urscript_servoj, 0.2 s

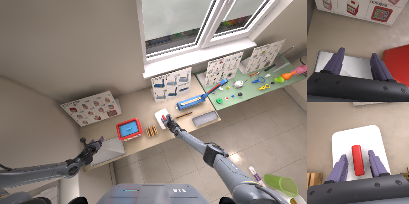R joints 17 16 -72 46 8 -8 -134, 440 -112 47, 57 30 -77, 47 -88 0, 50. L joints 33 73 -122 107 35 -41 -83, 230 441 209, 50 18 -85, 34 -94 0, 63. Torso joints 686. Base. Head 0 69. Camera 216 0 1073, 36 0 -93, 0 -100 0
servoj([0.2972, 0.2824, -1.2588, 0.8035, 0.1401, -0.1404, -2.3397]) # right
rq_move(120) # right
servoj([0.5780, 1.2819, -2.1307, 1.8724, 0.6193, -0.7236, -1.4555]) # left
rq_move(85) # left
set_torso([0.686])
set_base([0.000, 0.000, 0.0000])
set_head([0.0011, 1.1986])

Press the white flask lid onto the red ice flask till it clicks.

servoj([0.2989, 0.2775, -1.2593, 0.7936, 0.1401, -0.1361, -2.3393]) # right
rq_move(228) # right
set_base([0.000, 0.000, 0.0003])
